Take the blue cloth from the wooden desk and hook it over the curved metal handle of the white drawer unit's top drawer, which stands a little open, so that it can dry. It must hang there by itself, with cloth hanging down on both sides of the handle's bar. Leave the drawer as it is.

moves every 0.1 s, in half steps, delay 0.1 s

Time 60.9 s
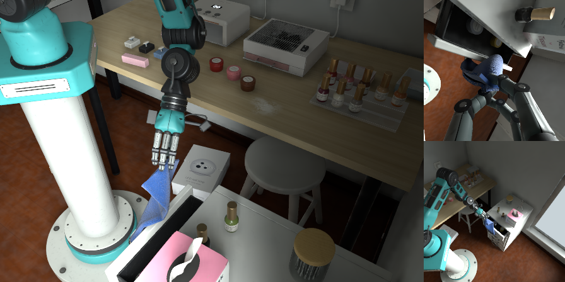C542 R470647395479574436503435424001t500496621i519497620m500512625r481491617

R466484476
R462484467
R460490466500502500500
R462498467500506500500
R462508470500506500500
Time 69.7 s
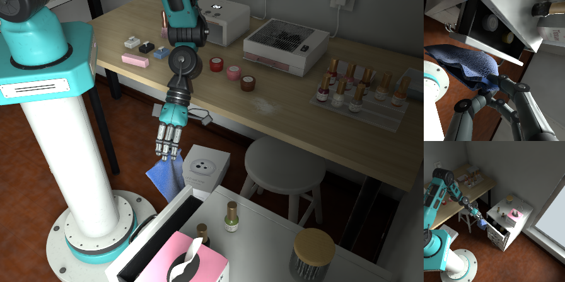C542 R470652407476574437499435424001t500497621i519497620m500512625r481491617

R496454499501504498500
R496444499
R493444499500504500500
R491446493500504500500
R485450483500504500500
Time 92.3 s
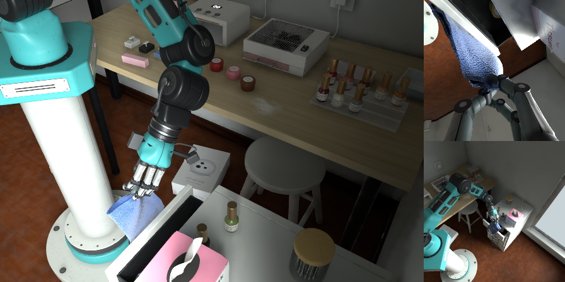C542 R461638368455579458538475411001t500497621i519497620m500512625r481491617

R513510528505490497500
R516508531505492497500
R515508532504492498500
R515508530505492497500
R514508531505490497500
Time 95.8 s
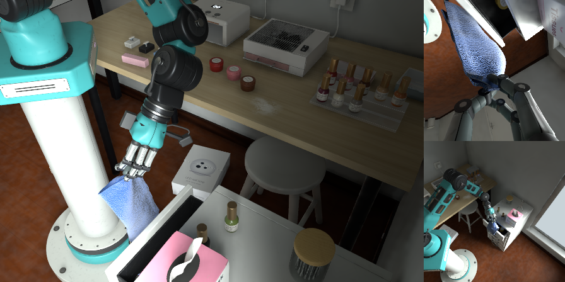C542 R456631372452578459534474410001t500497621i519497620m500512625r481491617

R517514465
R513510480
R505504494
hold
R500500500
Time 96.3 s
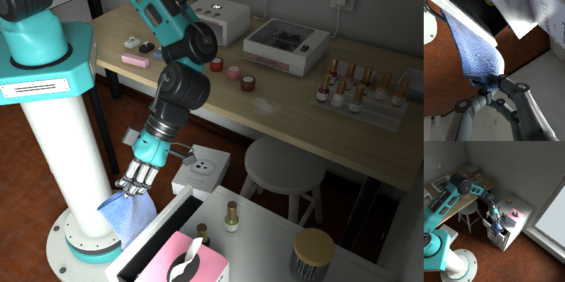C542 R458633365449576460530472409001t500497621i519496620m500512625r481491617

hold
hold
hold
hold
hold
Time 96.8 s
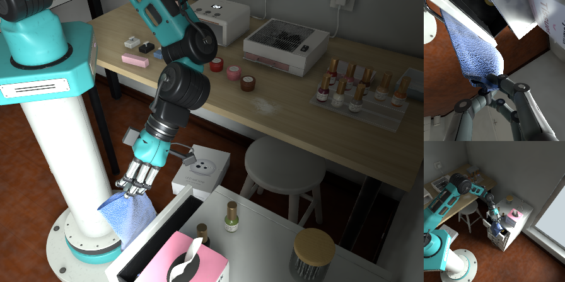C542 R458633365449576460530472409001t500497621i519496620m500512625r481491617

hold
R505512504500498500500
R510524510501496498500
R510526516503494500500
R512522520504492498500
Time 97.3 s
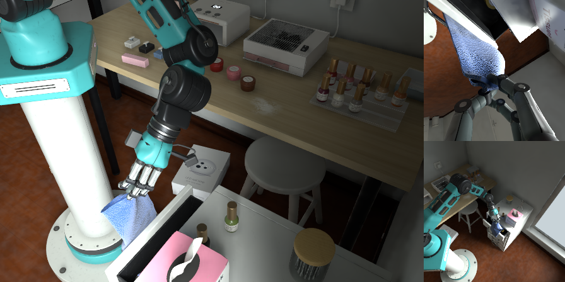C542 R459636366450576459532472409001t500497621i519496620m500512625r481491617

R515518522505490497500
R516514525507488495500
R515510527507488495500
R515508527507490495500
R515508527505490497500
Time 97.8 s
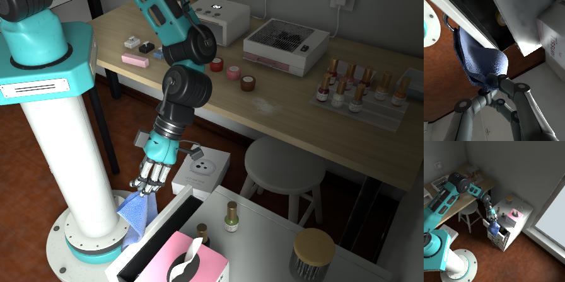C542 R463640372456580458539475411001t500497621i519497620m500512625r481491617

R513508528505490497500
R513508528507490495500
R512508527505490497500
R511508529507490498500
R509508530507490498500
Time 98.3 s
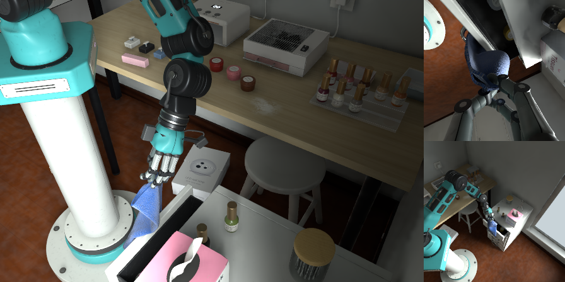C542 R467643380464583458547478415001t500497621i519497620m500512625r481491617

R509508530505490497500
R511508529505490497500
R511508529505490497500
R511508529505490497500
R505504517
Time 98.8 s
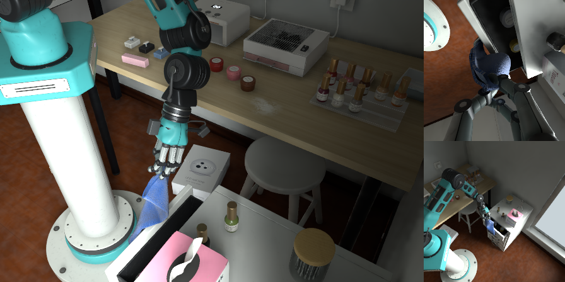C542 R470645387470586460554481418001t500497621i519497621m500512625r481491617

R501502506
hold
R500500500
hold
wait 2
R499500502491496505500
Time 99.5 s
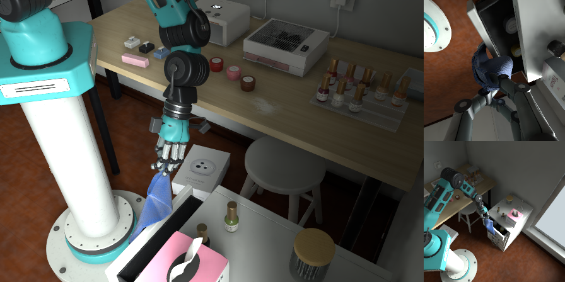C542 R471646391472587460557481420001t500497621i519497621m500512625r481491617

R499500504479492511500
R499500504473490512500
R499498504473490512500
R499498504473490512500
R499500504473492512500
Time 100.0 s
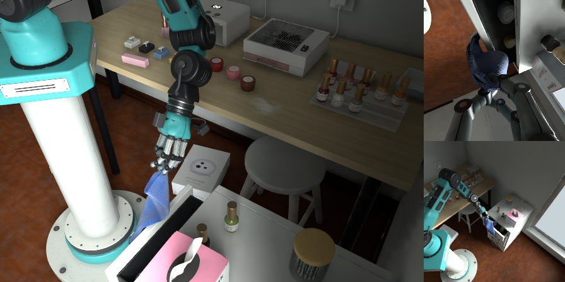C542 R471646391468574441565472429001t500497621i519497621m500512626r481491617

R499500504473492509500
R499500504474490507500
R499500502483494505500
hold
R500500500499500502500
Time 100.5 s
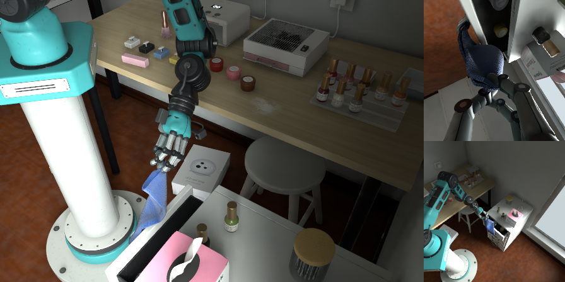C542 R470645392467559426571463440001t500497621i519497620m500513626r481491617

hold
hold
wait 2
R508502506507498498500
R513502513512496494500
R513500516513498493500
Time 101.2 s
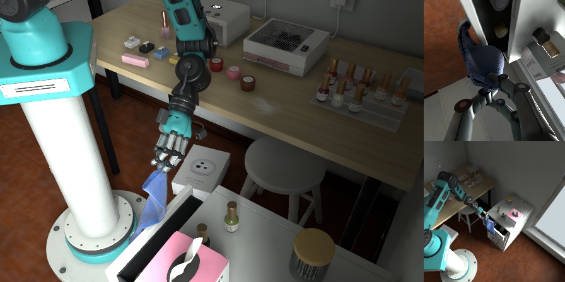C542 R471646392468560427571464440001t500497621i519497620m500513626r481491617

R513502516515498494500
R514502514515496494500
R513502513513498493500
R507500508508500496500
R503500502
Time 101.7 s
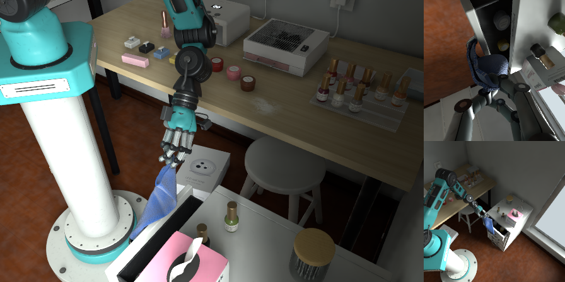C542 R475646396474571434571467437001t500497621i519497621m500513626r481491617

hold
hold
hold
R492500504504496501500
R482498506509492502500
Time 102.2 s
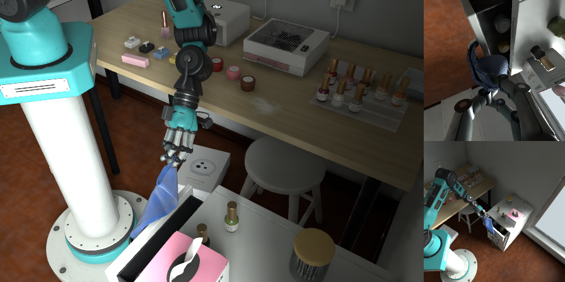C542 R475646397474572435571468437001t500497621i519497621m500513626r481491617

R478498508509490502500
R481498511509490502500
R480498510509492502500
R481498508509492502500
hold
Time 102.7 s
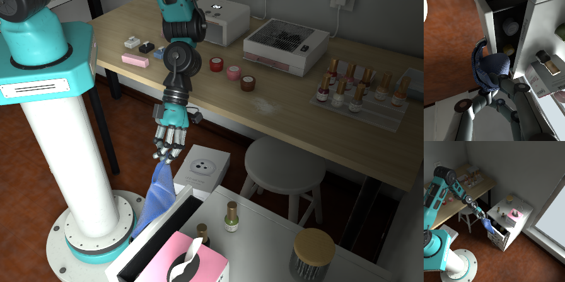C542 R470646399479576439576474441001t500497621i519498621m500513626r481491617

hold
R500500500
hold
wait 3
R508506506
R514512508
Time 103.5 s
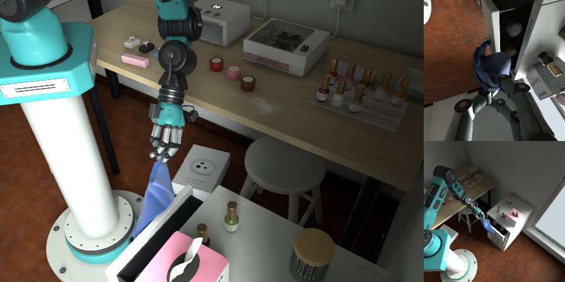C542 R469646400480578440577476442000t500497621i519498621m500513626r481491617

R513510503503502500500
R507504495506504499500
R501496486507504498500
R495490481510506497500
R490490477511508499500
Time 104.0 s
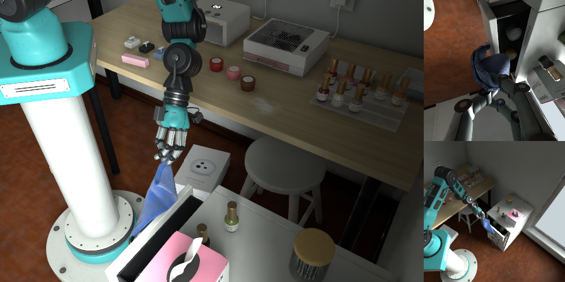C542 R471647399479580443576477439000t500497621i519498621m500513626r481491617

R491490475511508499500
R491492475510508500500
R490494477510510500500
R489494476508510499500
R489494479508510499500
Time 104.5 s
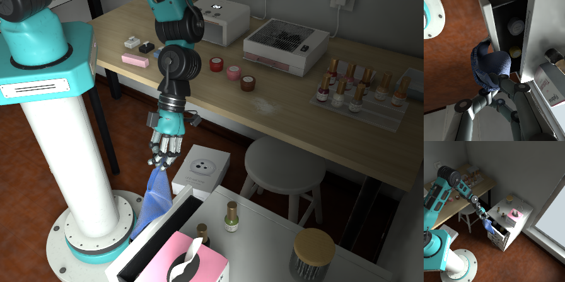C542 R469645393475585453570483431000t500498621i519498621m500513626r481491617

R493496487
hold
hold
hold
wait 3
R504504511499498502500
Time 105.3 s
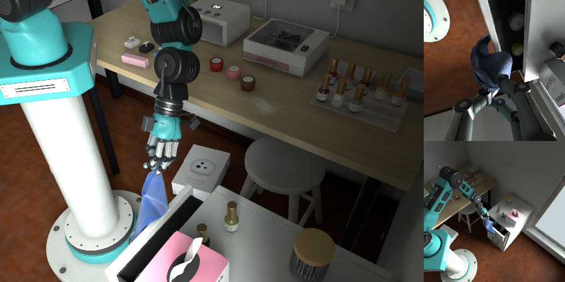C542 R467644390474587458567485427000t500498621i519498621m500513626r481491617

R507508521496494502500
R507508523496492502500
R506508525496492502500
R507508526496492502500
R509508525497492500500
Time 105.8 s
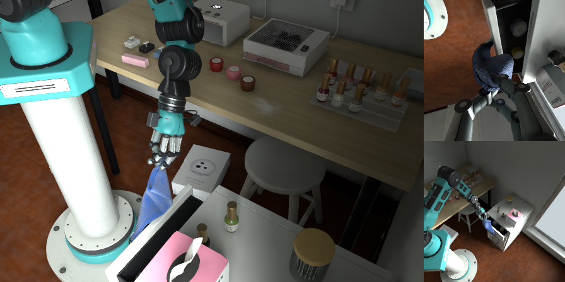C542 R469646396475585453572484432000t500498621i519498621m500513626r481491617

R507508523497492500500
R506508525496492502500
R500508523500494500500
R494506518504494498500
R484504510510494497500
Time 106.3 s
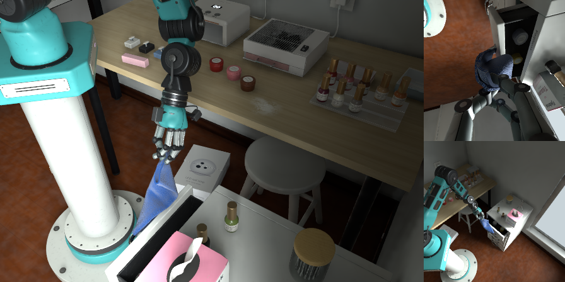C542 R470648402478584450576482437000t500498621i519498621m500513626r481491617

R478502505514496496500
R484500500510498497500
hold
hold
hold
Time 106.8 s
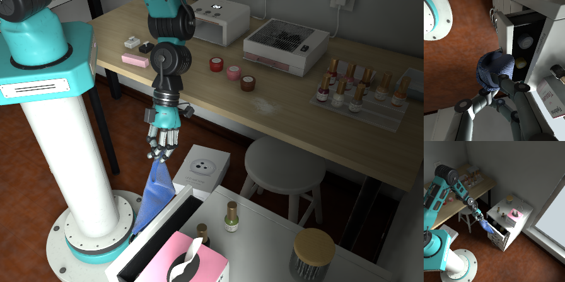C542 R467649403481588456577485438000t500498621i519498621m500513626r481491617

hold
hold
hold
hold
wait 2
R499498492502502501500
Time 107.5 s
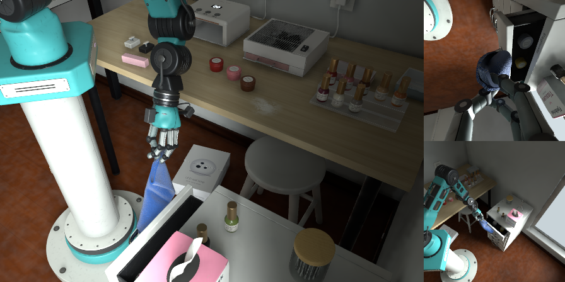C542 R467649403481588456577485438000t500498621i519498621m500513626r481491617

R499498482504504501500
R502498478504506501500
R502498478504506501500
R502498478506504499500
R500498480506504499500
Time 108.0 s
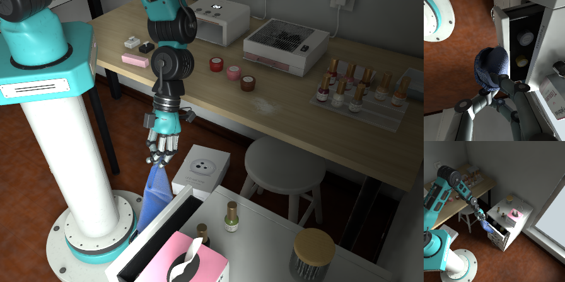C542 R467648398479589460575488435000t500498621i519498621m500513626r481491617

R500498487
hold
hold
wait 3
R497492495496508502500
R494484488490516503500
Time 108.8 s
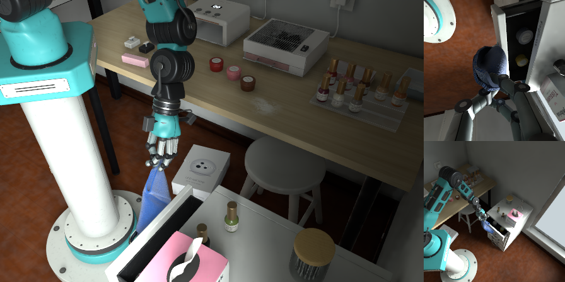C542 R467648396478590461573489433000t500498621i519498621m500513626r481491617

R495480483490518503500
R494482485490516503500
R496490492493510502500
hold
hold
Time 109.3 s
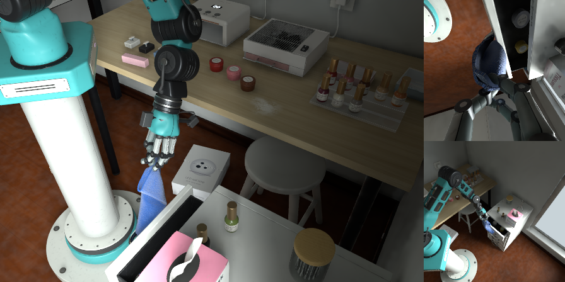C542 R465644393471586458564485425000t500498621i519497621m500513626r481491617

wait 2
R495500491500504497500
R489502481497508495500
R489504479495510493500
R488506480495512493500
R489508481495512493500
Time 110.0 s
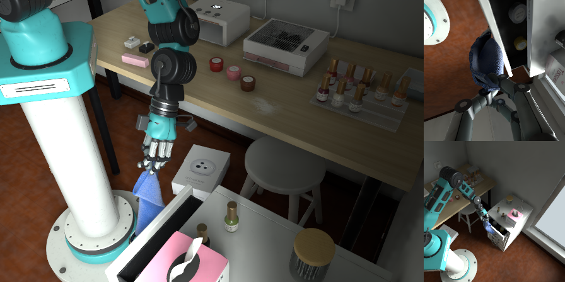C542 R464644390472586458560481422000t500498620i519497621m500513626r481491617

R488510483493512492500
R490514484492512491500
R490514487492510491500
R496508492495506493500
R500502497
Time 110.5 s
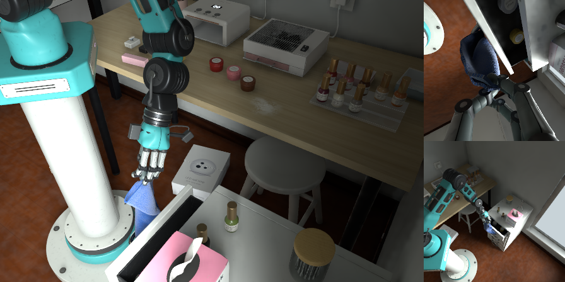C542 R460647385473585455549472417000t500498620i519497621m500513626r481491617

hold
hold
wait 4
R504496508498498503500
R508492516495496503500
R511490521495496503500
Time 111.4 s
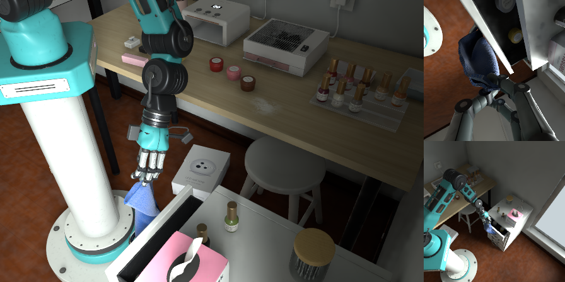C542 R461647385473585454549471418000t500498620i519497621m500513626r481491617

R510490520496496505500
R510490520495498506500
R510490520492502507500
R508494516487512507500
R503498510481520508500
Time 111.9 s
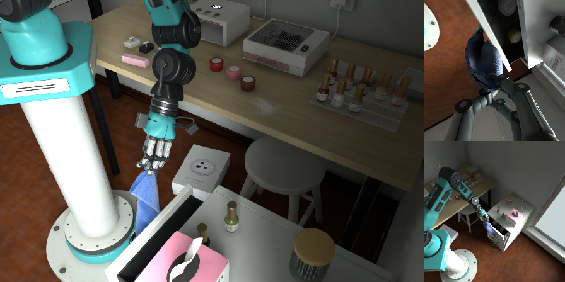C542 R463644391470581449552469420000t500498620i519497621m500513626r481491617

R501498506481524508500
R501500506481526508500
R502500504488516506500
hold
hold
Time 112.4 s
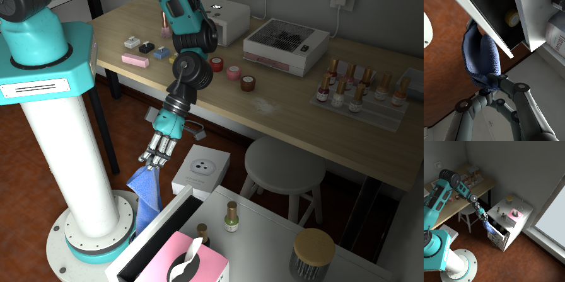C542 R464644393454570445538459417000t500498620i519496620m500513626r481491617

hold
hold
hold
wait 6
R502502501494514498500
R506504502485528496500
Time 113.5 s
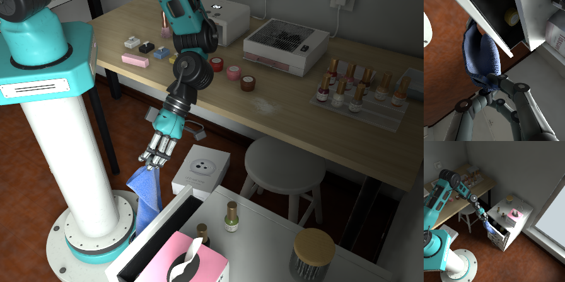C542 R463644393454569445537459417000t500498620i519496620m500513626r481491617

R508506503482530496500
R506506505484530498500
R506504502482530496500
R506504502484528498500
R503504502490518500500
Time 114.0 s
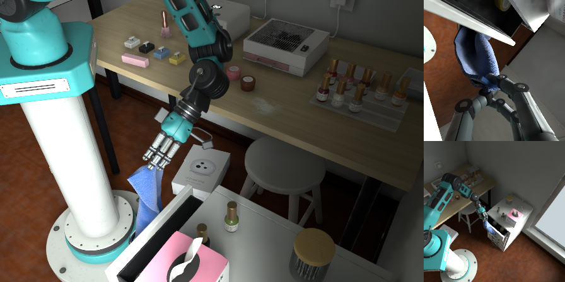C542 R465645394442563449514446417000t500498620i519496620m500513626r481491617

hold
hold
hold
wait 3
R494494498496498486500
R488488499490496474500
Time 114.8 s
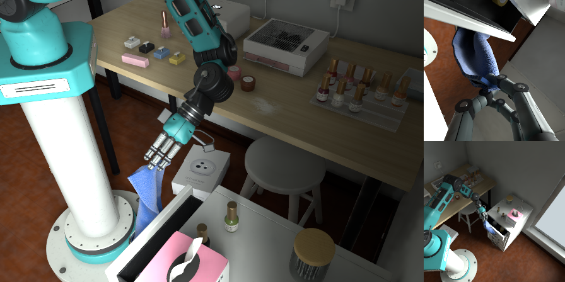C542 R465646394438561451507442419000t500499620i519495620m500513626r481491617

R486486502491494470500t500519487
R486488502494494469500
R486488499498496468500
R486486499499498469500
R492492501499500482500
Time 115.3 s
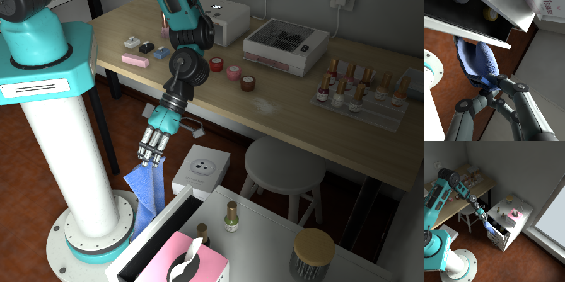C542 R462642394459572444494436423000t500499620i519495620m500514626r481491617

hold
hold
hold
hold
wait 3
R508500506499494502500
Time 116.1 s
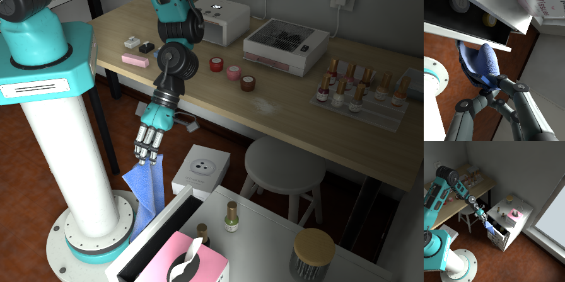C542 R461641394465574443489436424000t500499620i519495620m500514626r481491617

R517502514499490502500
R522504515498488503500
R522504515498488503500
R522504515498488503500
R522504515498488503500
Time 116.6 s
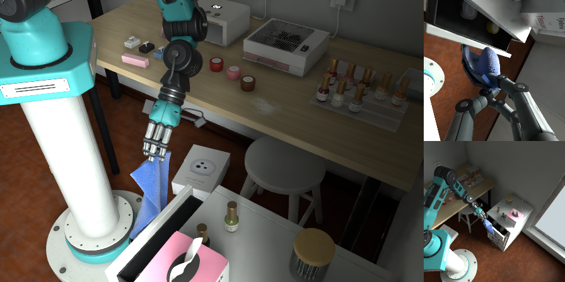C542 R466642397468573439498435424000t500499620i519496620m500514626r481491617

R522502515498488503500
R519502512498490503500
R511502509499494502500
hold
hold
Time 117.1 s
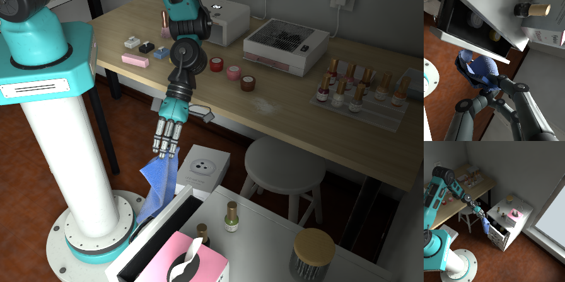C542 R471643400472571435506434425000t500499620i519496620m500514626r481491617

hold
hold
hold
hold
hold
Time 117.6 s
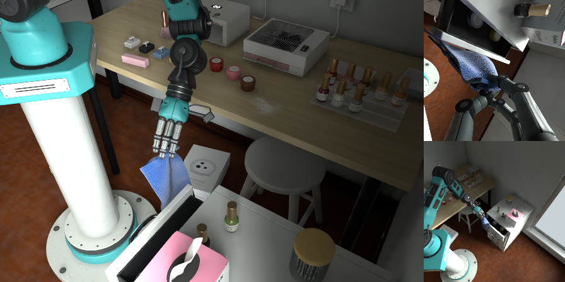C542 R471643400472571435506434425000t500499620i519496620m500514626r481491617

hold
hold
hold
hold
hold
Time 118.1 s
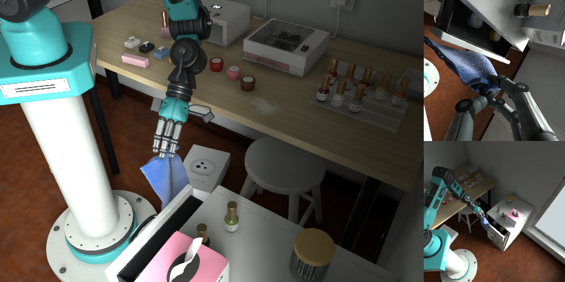C542 R471643400472571435506434425000t500499620i519496620m500514626r481491617

hold
hold
hold
hold
hold
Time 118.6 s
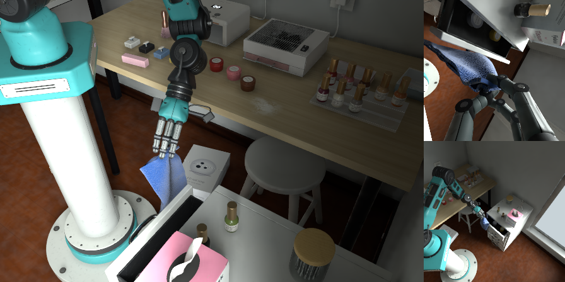C542 R471643400472571435506434425000t500499620i519496620m500514626r481491617

hold
hold
hold
hold
hold
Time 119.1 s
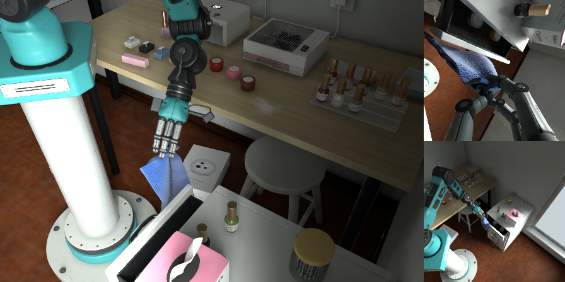C542 R471643400472571435506434425000t500499620i519496620m500514626r481491617

hold
hold
hold
hold
hold
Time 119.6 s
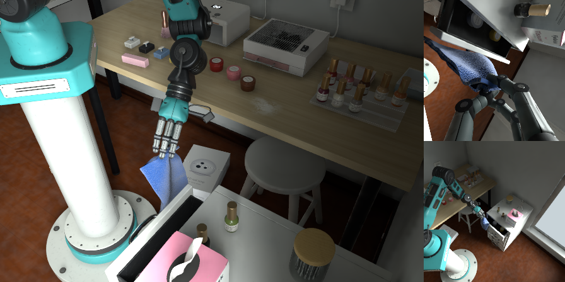C542 R471643400472571435506434425000t500499620i519496620m500514626r481491617

hold
hold
hold
hold
hold
hold
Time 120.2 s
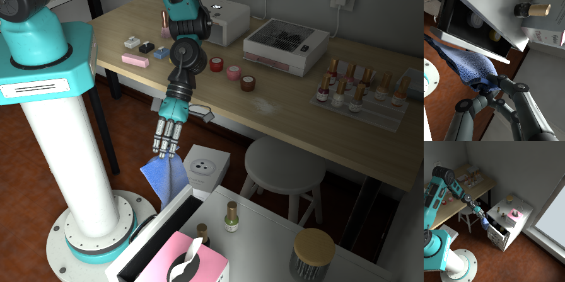C542 R471643400472571435506434425000t500499620i519496620m500514626r481491617

hold
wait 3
R501482498501500498500
R500464497502500497500
R498458496505500497500
R499458494505500497500
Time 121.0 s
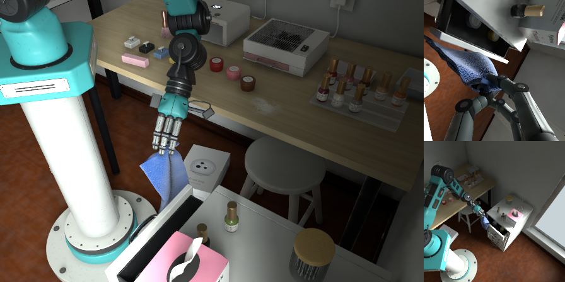C542 R471639400473572436505434425000t500499620i519496620m500514626r481491617

R496462489505502494500
R492468481503502492500
R489480471503502492500
R484490465505502494500
R483496464503502492500
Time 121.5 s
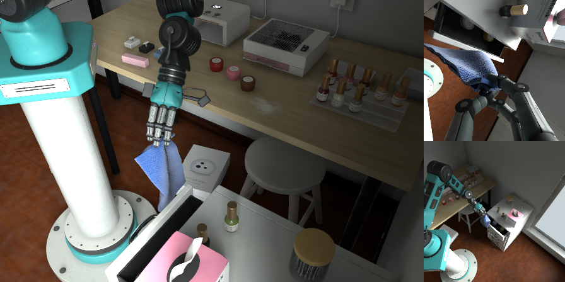C542 R469630395476576439500437422000t500499620i519496620m500514626r481491617

R481500462503502492500
R483502464503502492500
R483506464503504492500
R486516469503504492500
R490526474505504494500
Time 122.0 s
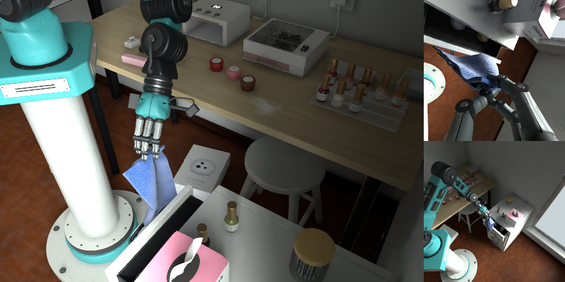C542 R464630385480579442494440420000t500499620i519496620m500514626r481491617

R494534482504504495500
R496536489502504497500
R498522496502502497500
hold
R500500500
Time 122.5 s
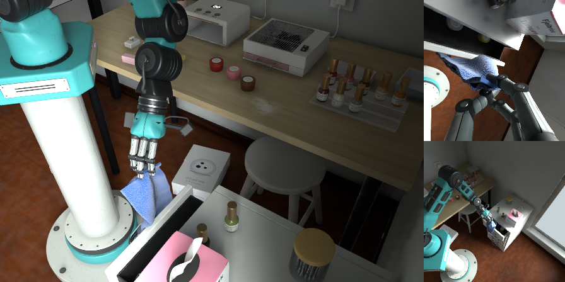C542 R462638381482582445489443419000t500499620i519496620m500514626r481491617

hold
hold
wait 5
R492488504491506495500
R485478506482512491500
R483478509479514488500
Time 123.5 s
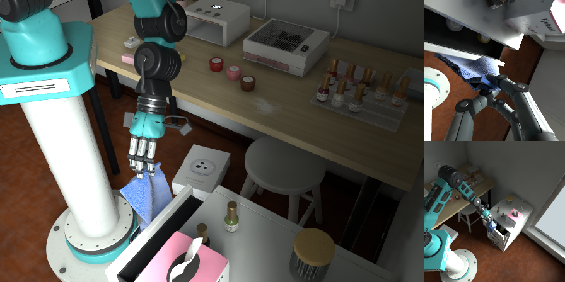C542 R462637381482581444486441420000t500500620i519496620m500514626r481491617

R480484512477514484500
R480490512476512481500
R480496510476510481500
R488500506486506489500
hold
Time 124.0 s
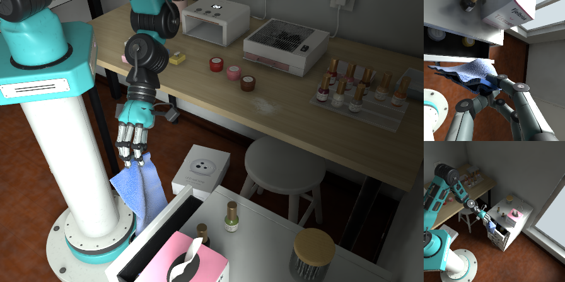C542 R457633383485570431469430436000t500500619i519495620m500514626r481491617

hold
hold
hold
hold
hold
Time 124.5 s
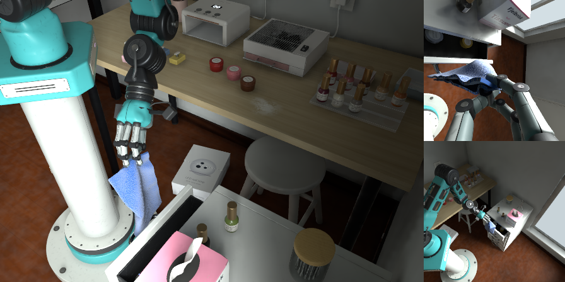C542 R456633384486568428466428439000t500500619i519495620m500514626r481491617

hold
hold
hold
hold
hold
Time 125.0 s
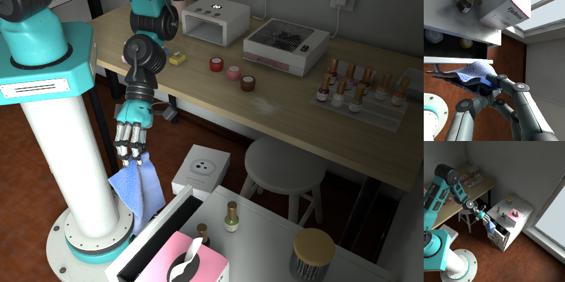C542 R456633384486568428466428439000t500500619i519495620m500514626r481491617

hold
hold
hold
hold
hold
